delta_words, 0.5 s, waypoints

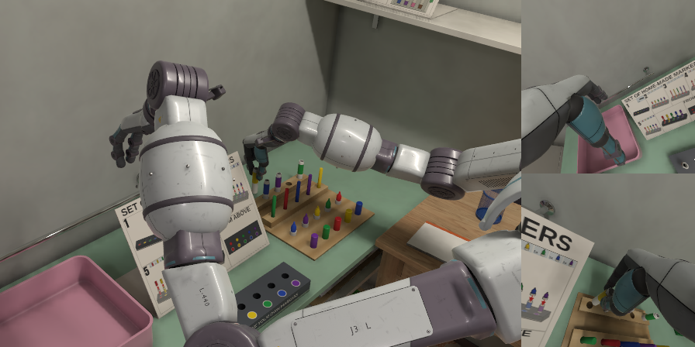R 34 891 1402, 0 100 0, -57 0 82, 6, tips 21 37 153, 25 72 155, 9 55 79. L -192 585 908, 0 100 0, 77 0 -64, 119, tips 22 14 152, 30 -130 154, 6 -130 154. Base. Camera 1050, 3 54 84, 100 -6 0

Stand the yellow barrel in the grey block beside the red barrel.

R left 4 up 105 near 51 ccw 3 tipright 1 close 6t501511497i502489497m500500500 L right 0 B500500500
